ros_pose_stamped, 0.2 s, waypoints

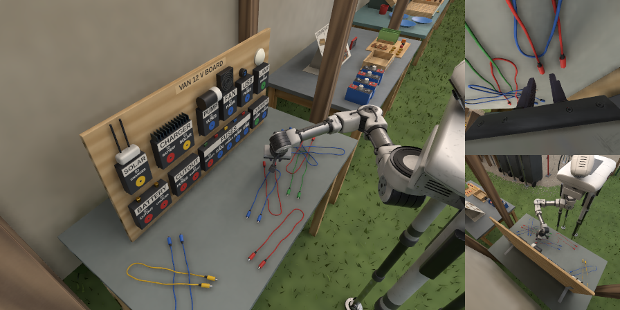R 713 -125 49, 25 -44 -86, 86 51 -1, 28. Base. Camera 300 730 946, 44 -58 -68, -80 -60 -1
pose: {position: {x: 0.7133, y: -0.1247, z: 0.0494}, orientation: {x: 0.475, y: 0.840, z: -0.133, w: 0.227}}
gripper: {position: 0.0281}
base: {forward: 0.0000, left: 0.0000, turn_left: 0.000}

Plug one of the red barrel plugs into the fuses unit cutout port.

pose: {position: {x: 0.7169, y: -0.1294, z: 0.0174}, orientation: {x: 0.474, y: 0.840, z: -0.133, w: 0.227}}
gripper: {position: 0.0001}
base: {forward: 0.0000, left: 0.0005, turn_left: 0.000}
